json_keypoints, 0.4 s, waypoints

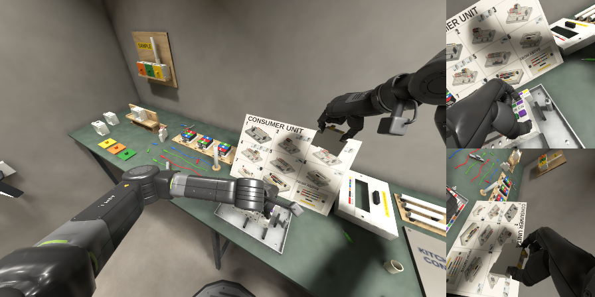R 487 -238 336, 32 -28 -91, 65 76 0, 25, tips 14 20 124, 15 75 126, 6 45 63, -10 43 56, -22 42 51. L 374 -107 73, -7 -21 -97, -93 36 -1, 27, tips 15 -16 124, 15 -71 125, 7 -45 62, -10 -43 56, -22 -42 51. Base. Head 10 39. Camera 86 13 574, 75 13 -65, 17 -99 0
{"right": {"points": [449.0, -205.4, 445.2, 472.5, -255.3, 336.3, 501.6, -221.5, 336.2], "thumb": [14.5, 20.3, 124.3], "index": [14.8, 74.8, 125.7], "middle": [6.5, 45.0, 62.8], "ring": [-10.3, 42.7, 55.6], "little": [-22.1, 41.9, 50.9]}, "left": {"points": [383.2, -81.5, 190.4, 352.7, -98.4, 73.2, 396.1, -115.3, 73.6], "thumb": [15.2, -16.3, 124.3], "index": [14.9, -70.6, 125.3], "middle": [6.6, -45.1, 62.4], "ring": [-10.1, -43.2, 56.2], "little": [-22.0, -42.1, 51.1]}, "base": [0.0, 0.0, 0.000], "head": [0.169, 0.680]}

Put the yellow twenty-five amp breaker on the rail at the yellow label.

{"right": {"points": [449.4, -206.9, 444.5, 478.3, -250.8, 335.6, 497.4, -228.5, 335.7], "thumb": [16.0, 36.0, 121.0], "index": [16.5, 58.9, 122.8], "middle": [6.5, 45.0, 62.7], "ring": [-10.6, 42.2, 55.8], "little": [-21.7, 42.0, 51.1]}, "left": {"points": [380.2, -80.9, 174.7, 356.9, -99.6, 57.4, 385.6, -110.8, 57.5], "thumb": [15.9, -32.6, 121.7], "index": [16.8, -55.7, 122.0], "middle": [6.6, -44.4, 63.2], "ring": [-10.2, -43.4, 56.1], "little": [-21.4, -41.7, 51.0]}, "base": [0.1, -0.1, 0.000], "head": [0.167, 0.680]}
